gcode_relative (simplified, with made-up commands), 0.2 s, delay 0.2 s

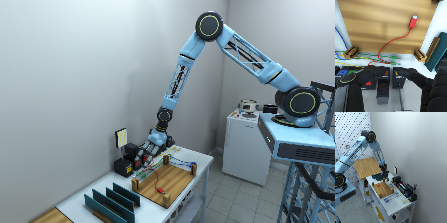R 726 29 156, 25 -1 -97, 27 96 6, 25, tips 0 -25 158, 30 123 158, 0 23 160, -30 125 157. Camera 381 921 710, 27 -92 -28, -96 -29 1

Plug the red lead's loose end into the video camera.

G91 G1 X-18.6 Y32.0 Z13.6 A0.6 B1.8 C-0.4 S24.6
